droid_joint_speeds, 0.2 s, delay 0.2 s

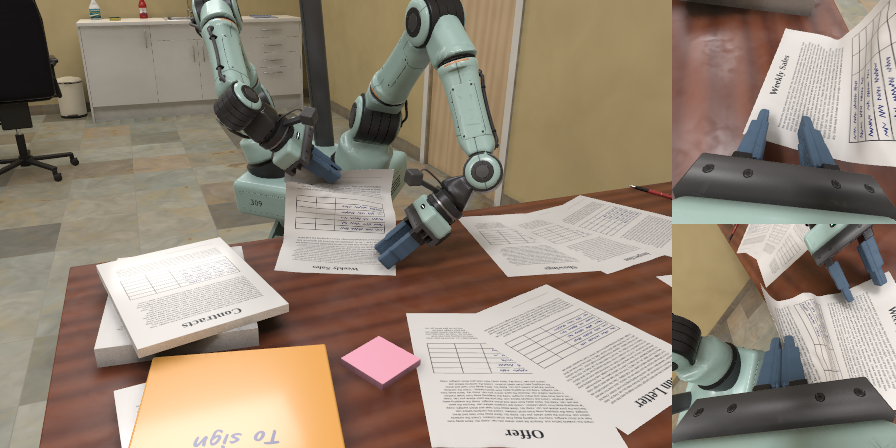R joints -47 40 -14 89 39 71 98, 211 200 136, -56 54 -63, 83 32 -46, 5. L joints 30 18 -20 111 52 64 31, 274 339 19, 36 -65 -67, -87 -49 0, 40. Torso joints 213. Camera 1157 664 472, -83 -40 -39, -43 90 0

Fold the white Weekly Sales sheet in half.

[0.18, 0.48, 0.04, -0.72, 0.12, 0.68, 0.57, 1.00, 0.00, 0.00, 0.00, 0.00, 0.00, 0.00, 0.00, 0.58, 0.000]
